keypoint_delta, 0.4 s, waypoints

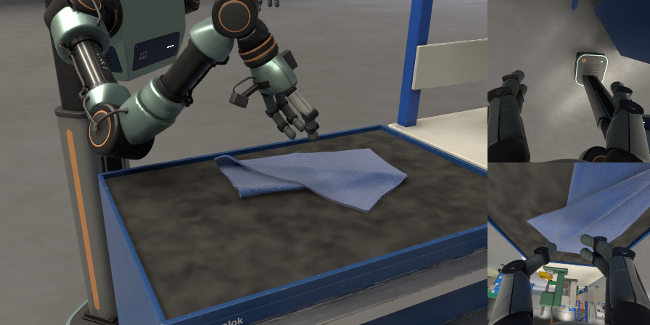R 99 276 789, 48 87 13, -46 13 88, 36, tips 0 -27 146, 12 26 147, -12 26 147. L 65 130 1505, 0 100 0, -35 0 -94, 126, tips 0 75 145, 12 -74 147, -12 -74 147. Camera 1350, 0 39 92, 100 1 0

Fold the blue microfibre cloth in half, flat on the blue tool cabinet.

R606521431440530507470505509t500500500i500500500m500500500 L500500500
